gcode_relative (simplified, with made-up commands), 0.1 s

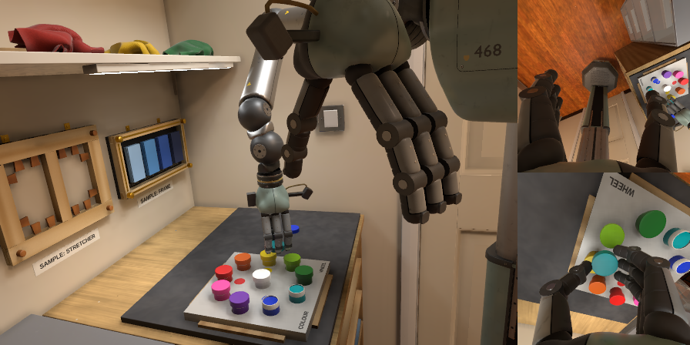R 247 -453 962, 0 0 -100, 50 87 0, 37, tips 0 -26 145, 23 23 146, 0 28 147, -23 23 146. L 485 -23 1264, 0 0 -100, 0 -100 0, 126, tips 0 76 145, 23 -74 147, 0 -74 147, -23 -74 147. Base. Camera 724 175 1357, -56 -79 -27, -80 60 -9

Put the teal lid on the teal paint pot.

T1 G91 G1 X9.0 Y20.7 Z2.3 A0.0 B0.0 C1.6 S22.1
T1 M100 (index) 0.0 0.9 0.2
T1 M100 (ring) 0.0 1.6 -0.2
